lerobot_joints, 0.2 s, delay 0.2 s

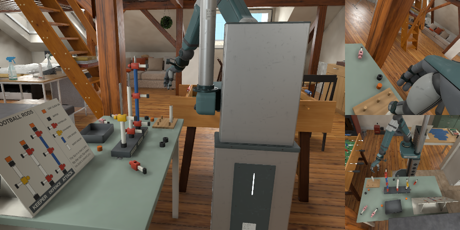R joints -42 29 118 -12 20, 459 399 252, -3 25 -97, 89 45 9, 33, tips 15 23 124, 21 71 126, 4 71 125. Torso joints 696. Base. Camera -954 154 504, 95 15 -28, 15 -99 0
{"j1.pos": -42.4, "j2.pos": 29.1, "j3.pos": 118.3, "j4.pos": -11.5, "j5.pos": 19.8, "grip.pos": 35, "thumb_x.pos": 14.7, "thumb_y.pos": 22.9, "thumb_z.pos": 124.1, "index_x.pos": 20.9, "index_y.pos": 71.4, "index_z.pos": 125.6, "middle_x.pos": 4.0, "middle_y.pos": 71.0, "middle_z.pos": 125.0, "t1.pos": 696.3, "forward.pos": 0.0, "left.pos": 0.0, "turn_left.pos": 0.0}

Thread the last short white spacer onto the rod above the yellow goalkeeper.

{"j1.pos": -38.8, "j2.pos": 43.2, "j3.pos": 103.6, "j4.pos": -5.1, "j5.pos": 3.2, "grip.pos": 35, "thumb_x.pos": 14.9, "thumb_y.pos": 23.2, "thumb_z.pos": 124.2, "index_x.pos": 20.9, "index_y.pos": 70.9, "index_z.pos": 125.5, "middle_x.pos": 4.1, "middle_y.pos": 70.4, "middle_z.pos": 124.9, "t1.pos": 696.4, "forward.pos": 0.0, "left.pos": 0.0, "turn_left.pos": 0.0}
